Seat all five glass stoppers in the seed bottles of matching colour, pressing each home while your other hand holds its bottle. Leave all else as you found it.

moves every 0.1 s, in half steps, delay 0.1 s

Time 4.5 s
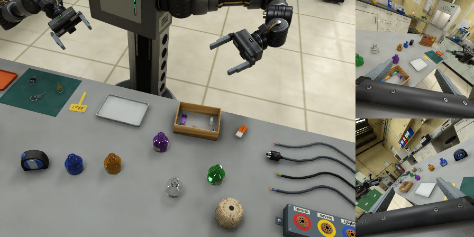C548 R420654476557507418424543451110e324679546 L546642441412529462456484589110e609630537

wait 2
Re504504505 Le500496500
R500502500
Re508512514 L500502500e501484502
Re511514519 Le501478502
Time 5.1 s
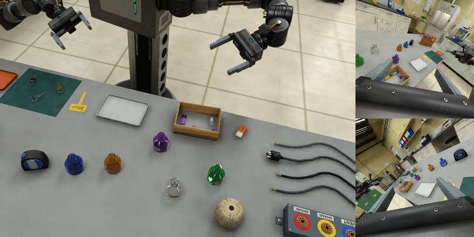C548 R420655476557507418424543451110e325679546 L546642441412529462456484589110e610629537

Re515516524 Le501474502
Re517516527 Le501474502
Re518514531 Le500470500
Re520514535 Le502466499
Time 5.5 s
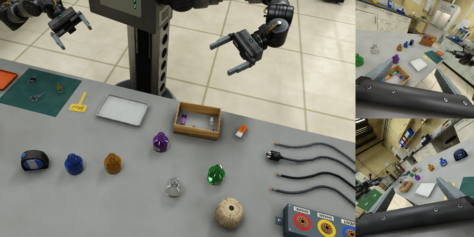C548 R420654476557507418424543451110e327682551 L546642441412529462456484589110e610624538

Re521512536 Le500464497
Re523508538 Le500464497
Re523504538 Le500464497
Re523502538 Le501464494
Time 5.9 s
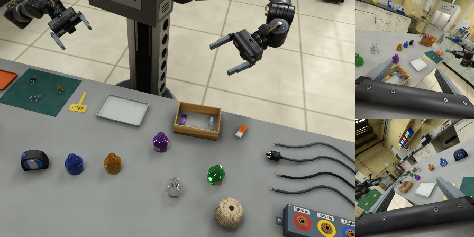C548 R420654476557507418424543450110e331684558 L546642441412529462456484589110e610617537

Re521498536 Le501466494
Re520494535 Le501468494
Re518492531 Le501470494
Re517492527 L500498500e501472494
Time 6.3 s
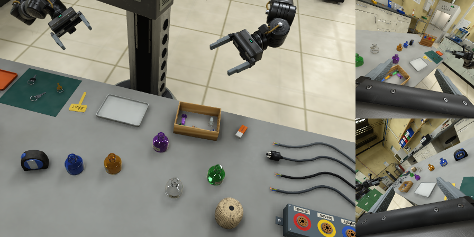C548 R420654476557507418424543450110e336683566 L546642441412529462457484589110e610610536

Re514492522 Le499476496
R500498500e510490517 Le500482497
R500498500e507492513
Re503496508 L498498501
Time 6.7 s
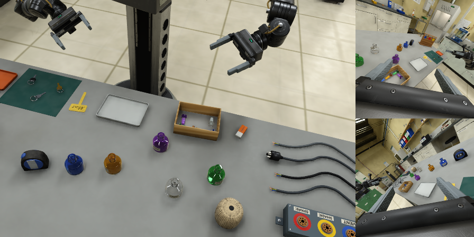C548 R420654476557507418424543451110e339681570 L546642441412529462456484589110e610605535

hold
hold
hold
R508500494501496502460 L497506492499500496460
R519500486504490505460 L492514486499500488460
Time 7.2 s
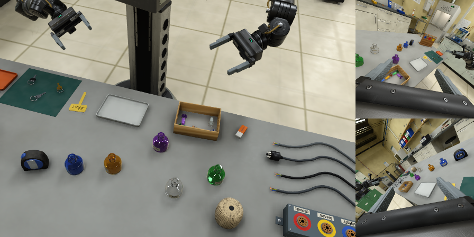C548 R420654476557507418424543451110e339681571 L546642441412529462456484589110e610604535

R536502474506482508460 L486526473498502480460
R549502465508476511460 L480532462496504471500
R560504457511472512460 L476540453495504466500
R564504456511468512467 L474542447496504464460
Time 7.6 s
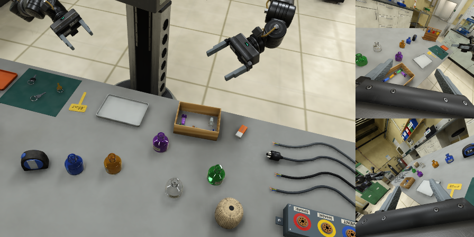C548 R427655472566513426428541444069e338675559 L543647436416540463456492590108e610601527

R566504455509466513500 L474544447496504464460
R564502456511468515500 L474542450497506462460
R563502457511468515500 L474542450497508462460
R563502457509466513500 L474542450497508462471
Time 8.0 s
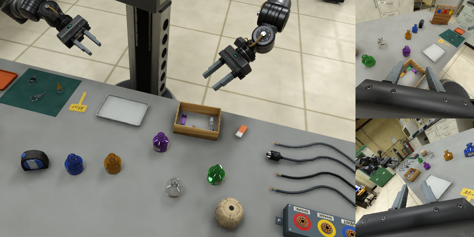C548 R441656462579524444439540431036e343664538 L537656425428559464459506591050e607600511

R563504457510466510500 L479542454499508464500
R563502457510466510500 L481542460500510463500
R558502460508470511500 L489540471501510464500
R551500465507474510500 L494540482501512464500
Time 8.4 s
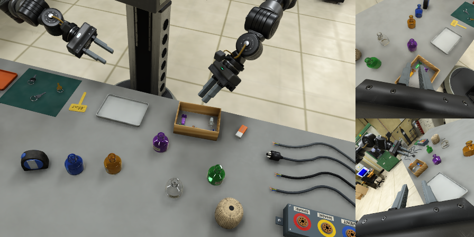C548 R455657453588534468455541421036e354651519 L533665416444576468469516594021e601606493

R538500475506480508500 L500540493501512464500
R524500482504486505500 L503540500503512463500
R511500492 L505538504504514465500
R503500498500498500500 L505536504504514465500
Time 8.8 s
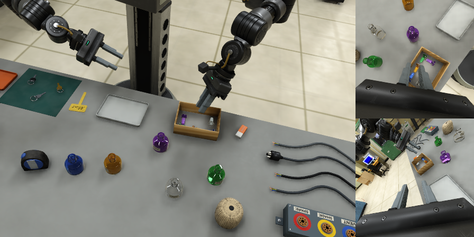C548 R463657447590540483466542416036e365639508 L533674413463589474482521596021e594612481

L505538504507514465500
L507538503508514467500e458508449
L507538503508514467500e457504455
L507530503508512470500e459492458
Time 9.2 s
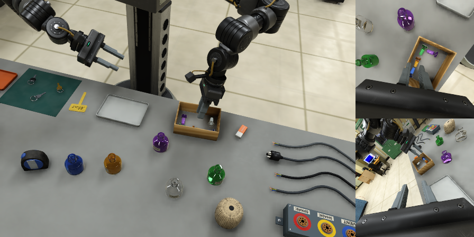C548 R464657446590541484467542416036e366639507 L534683414483597481498519598021e586615471

R498498501 L504524505506510478500e469484468
L504514502504506485500e479484478
Le488488487
L501502502
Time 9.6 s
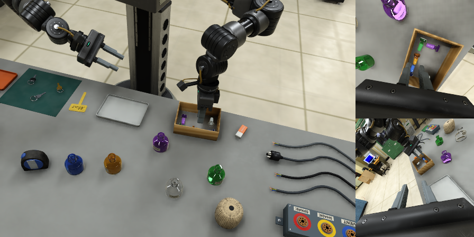C548 R464657446590540484466542416036e366639507 L535688414498599486508514599021e579613464

hold
hold
hold
L503514500500502500500
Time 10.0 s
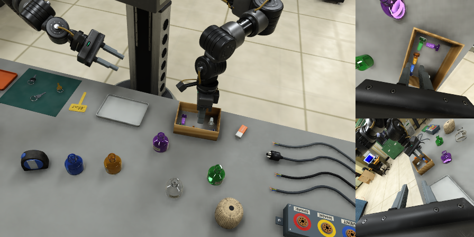C548 R464657446590541484466542416036e366639507 L535688414499599486508514599021e579612464

L504532499e499502498
R500500500 L505548496500502500500e499502498
L503554493
L501546494
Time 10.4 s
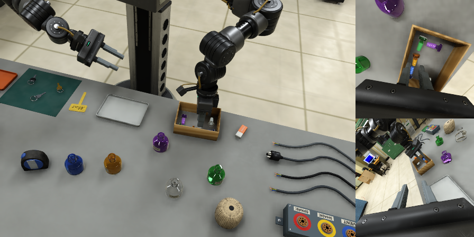C548 R464657446590541484466542416036e366639507 L536694414499599486509514599021e579613464

L499532496
L499514498
L500504503
hold
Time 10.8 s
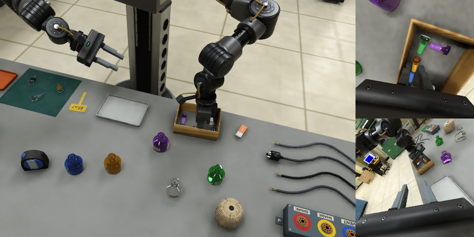C548 R464657446590541484466542416036e366639507 L536702413499599486510514599021e578615463

L500500500500500500479
hold
hold
hold
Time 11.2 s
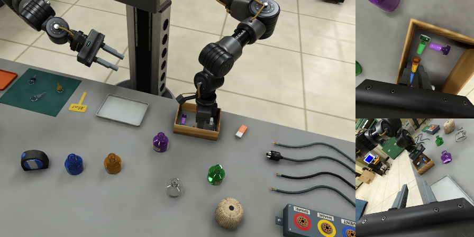C548 R464657446590540484466542416036e366639507 L536702413499599486510514599013e578615463

hold
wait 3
L500484503
L499464506
L500436510
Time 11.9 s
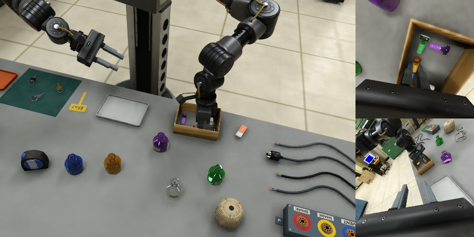C548 R464657446590540484466542416036e366639507 L536701413499599486510514599012e578615463

L495418514501498504500e517462513
Re500498500 L473414524499494516500e521456519
L444420536500490527500e526468526
L420442543501488532500
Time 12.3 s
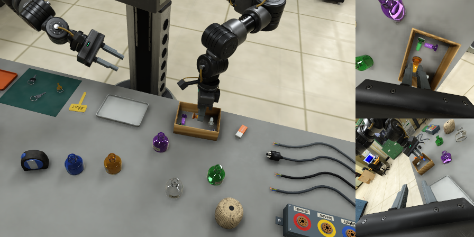C548 R464657446590540484466542416036e366639507 L534685416494599485507515599012e581608466

L404464548500488534500
L396476548501488536500
L395476549504488536500
L393474550504488536500
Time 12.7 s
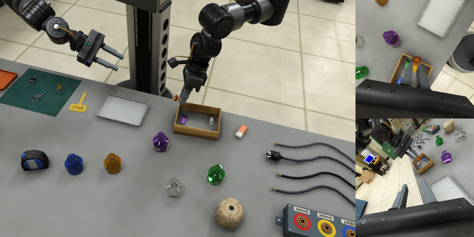C548 R464657446590540484466542416036e366639507 L515676426472595483495516599012e585607470

L394474552504490536500
L394474552504490536500
L395474549506490535500
L398476547507492534500
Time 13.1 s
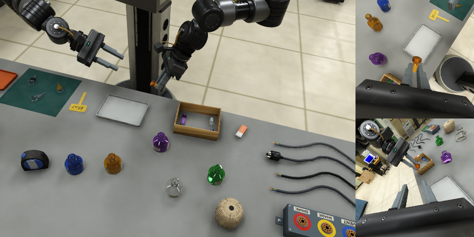C548 R464657446590540484466542416036e366639507 L493670436451586483483510598012e584608469

L410478543506492533500
L431482535505494524500
L455488523503498515500
L475494510501498509500
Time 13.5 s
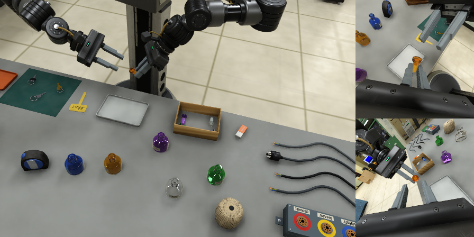C548 R464657446590540484466542416036e366639507 L475666445435575483476502597012e581611466

L489498505
hold
hold
hold
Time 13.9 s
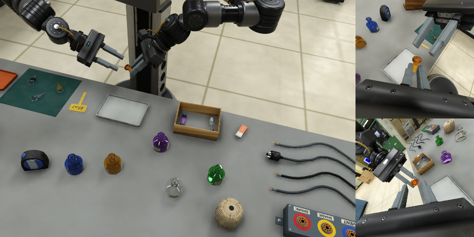C548 R464657446590541484466542416036e366639507 L472665447433572483476500597012e580611465

R515506497
R531512495497502500500
R537514493
R529510496497500500500
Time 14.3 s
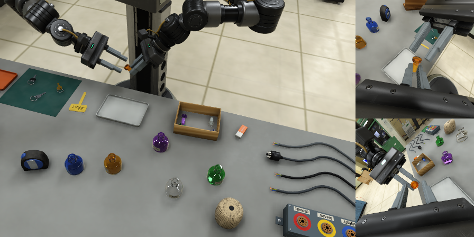C548 R468658445590540483466541416036e368639507 L472665446433572483476500597012e580611465

R516506498
hold
R500500500
R500500500500500500464
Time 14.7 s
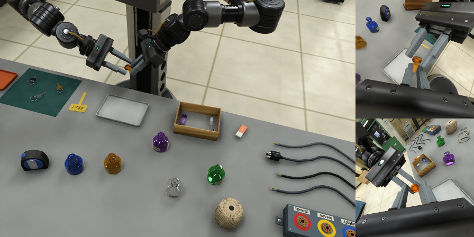C548 R471660445590540483466540415036e371640506 L472665446433572483476500597012e580611465

hold
hold
hold
hold
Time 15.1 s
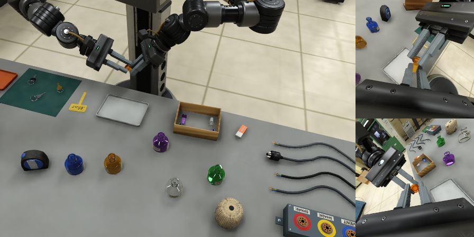C548 R471660445590540483466540415021e371640506 L472665446433572483475500597012e580611465

hold
L500500500500502500510
hold
L500500500500500500500
hold
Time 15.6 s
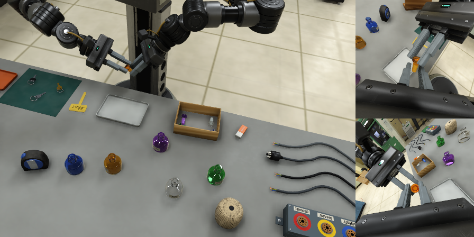C548 R471660445590540483466540415021e371640506 L472665446433572484476500597022e580611465

hold
hold
L512492503
L529484509
L551474515
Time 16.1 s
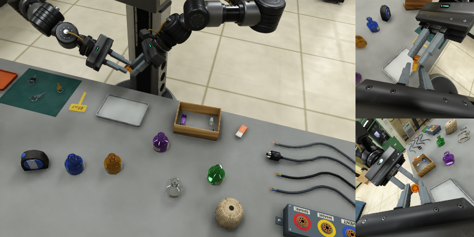C548 R471660445590540483466541415021e371640506 L474664447433572483476500597022e581611466

L567468513
L559474487500496500500
L542488455502492499540
L509512424502486496540
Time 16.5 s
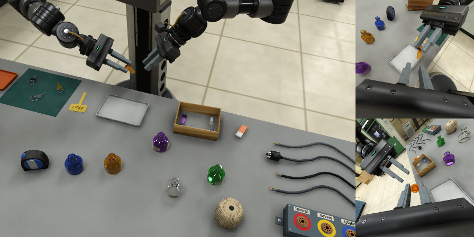C548 R471659445590540483466540415021e371640506 L486659446433572482474500597022e591609476

L479526406502482496540e462500451
R499498498499500506500 L464534403502480496540e447502437
R500496500497502512500 L464534403500478497540e445504441
R501494502494502522500 L465534404499478498526
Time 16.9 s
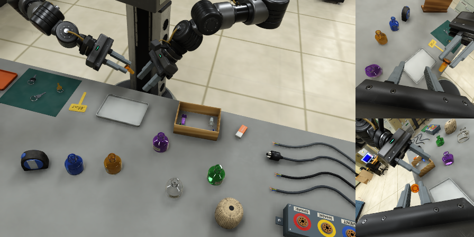C548 R471660444589542483465539415021e371639506 L482664427438574475462499593059e584609469

R501490502491502529500 L466532401499478498500
R501490502489502535500 L466534401500478497500
R498490501490502537500 L463532401499478498500
R498488501491500539500 L464532403499478498500
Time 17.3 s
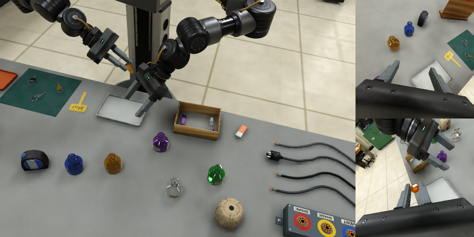C548 R471658445578559478457525413021e373630503 L475671407443575467448499586078e572612458

R498488501491498539500 L464534403499476498500
R498488501493500537500 L464534403498476501500
R497490502493500535500 L465532404498478501500e423516465
R498492501494498526500 L467530410497480500500e423512469
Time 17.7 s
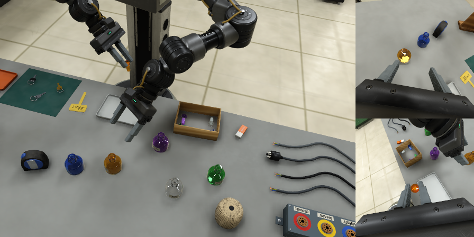C548 R471655445559576474452507412021e380615499 L468678386449575458435499576078e557616449

R498492501497498517500 L468526419497482500500e428514476
R498496501499500508500 L475522439497486500500e444516484
L485514459498490501500e459508488
L493506480
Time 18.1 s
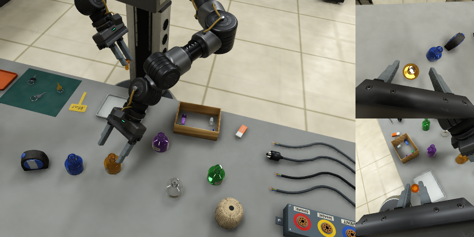C548 R470654445551582473453500412021e385607498 L462684371454575452428500569078e542619444

hold
L497498500
hold
hold
hold
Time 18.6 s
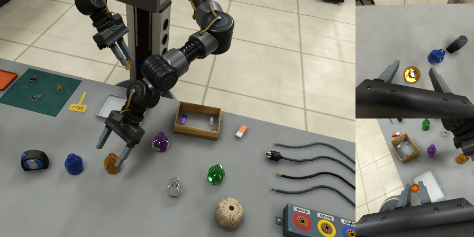C548 R470654445551582473453500412021e386607498 L462684369454574451427499568078e539619443

hold
L501514502
L502532503499500498488
L502550503
L504558502500500500500
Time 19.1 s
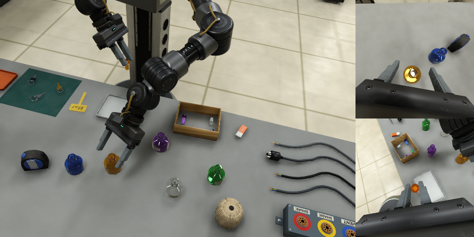C548 R470654445551582473453500412021e385607498 L462687369455574451427500568078e539620443

L504550502
L504536502
L501516502
hold
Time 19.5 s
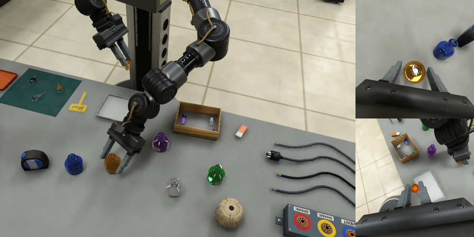C548 R470654445551582473453500412021e385607498 L462697369455574451427500568066e538626444

hold
L501500502500500500460
L500500500500500500460
L500500500500500500460
L500498500500500500460
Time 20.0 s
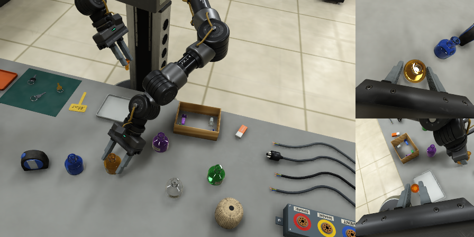C548 R470654445551582473453500412021e385607498 L463698370455574451427500568054e538627444

L500498500500500500490
L500498500500500500490
L498498501500500500490
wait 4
L501482502
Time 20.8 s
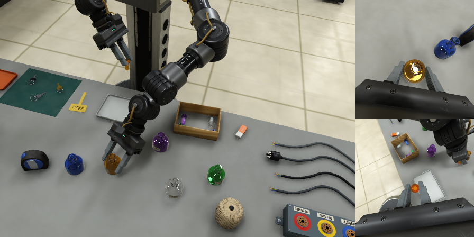C548 R470654445551582473453500412021e385607498 L463698370455575451427500568054e538626444

L502464506500502500500
L508446531500510500500
L515442561502518499500
L523448587502522499500
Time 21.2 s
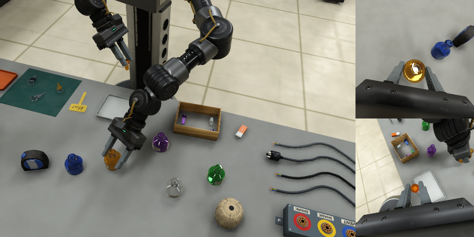C548 R470655445551582473453500412021e385607498 L463692372453575452429500570054e542623444

L528460603502524499500
L529472612502524499500
L528478613502526499500
L527484616502526499500
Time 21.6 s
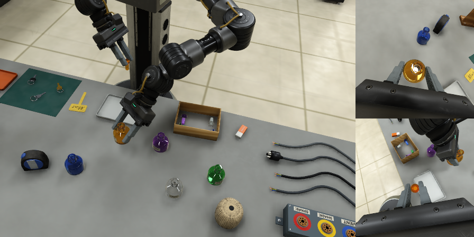C548 R470654445551582473453500412021e385607498 L469683392447575460440500580054e558618450

L529484615503526500500e567484541
L529486615501526502500e563482543
L527484616501526502500e560490545
L524484618501526502500e556496546
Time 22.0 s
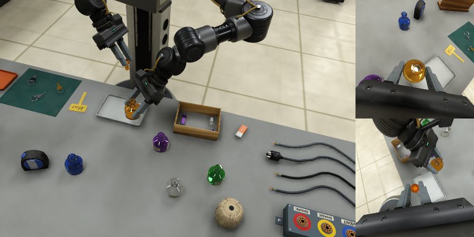C548 R470654445551582473453500412021e385607498 L475679416441575471456500590054e572615459

L520486616501524502500e549496544
L504486608500522503500e532494531
L488486593500518503500
L473492554
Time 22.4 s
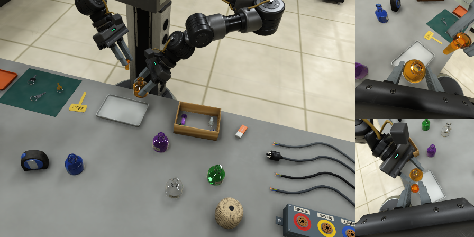C548 R471654445551582473453500412021e385607498 L479676440436574481472500596054e582614467

L467498519
L476500500
L489500498
L497498500
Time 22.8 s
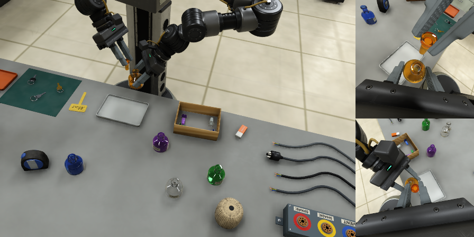C548 R470654445551582473453500412021e385607498 L473675446435574484476500597054e579614465

hold
hold
hold
hold
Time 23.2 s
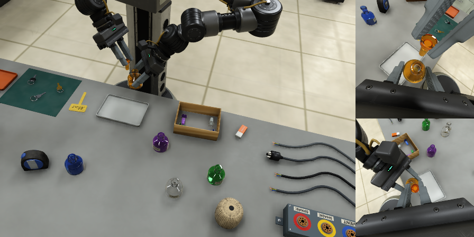C548 R470654445551582473453500412021e385607498 L473675446435574484476500597054e579614464

R512500503
R526500506
R531504505
R528508504
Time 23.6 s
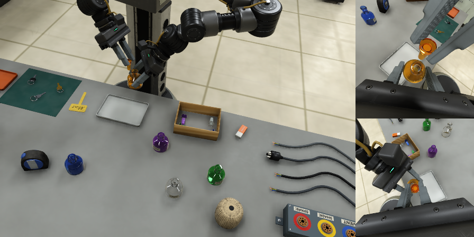C548 R473655445551582473453500412021e387607497 L473675446435574484476500597054e579614464

R515510504
R504510502
R498510501
R498512501
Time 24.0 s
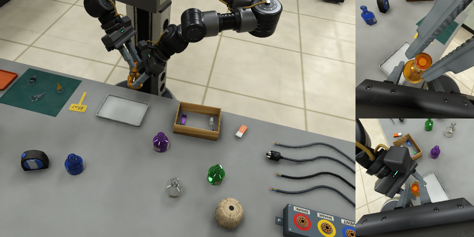C548 R477657446551582473453500412021e390608497 L473675446435574484476500597054e579614464

R500510500
hold
hold
hold
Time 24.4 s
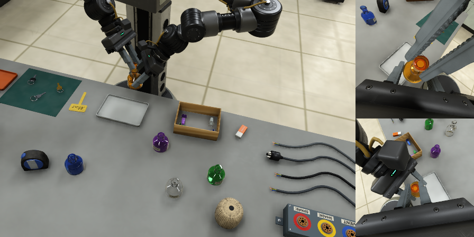C548 R477658446551582473453500412021e390609497 L473675446435574484476500597054e579614464

hold
R498508501
R498518501
R498522501
R498520501500500500510
R498510501500500500507
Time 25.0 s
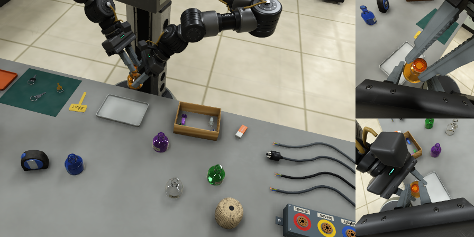C548 R477661446551581473453500412021e390611497 L473675446435574484476500597054e579614464

R498504501
hold
R500500500
hold
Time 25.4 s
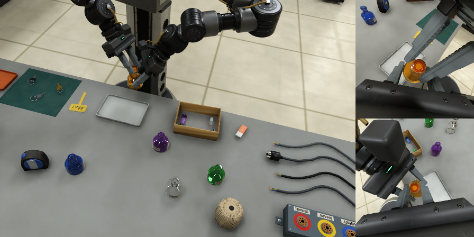C548 R476663446551581473453500412028e390612497 L473675446435574484476500597054e579614464

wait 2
R501490502
R503480500
R503476500
R503478500
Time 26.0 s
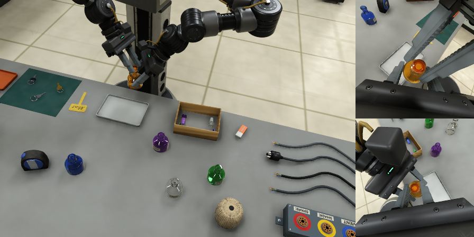C548 R477661446551581473453500412028e390611497 L473675446435574484476500597054e579614464

hold
R500496500
hold
R500498500500500500472
hold
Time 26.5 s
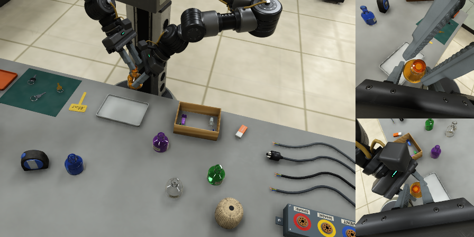C548 R477658446551581473453500412028e391609497 L473675446435574484476500597054e579614464

hold
hold
hold
hold
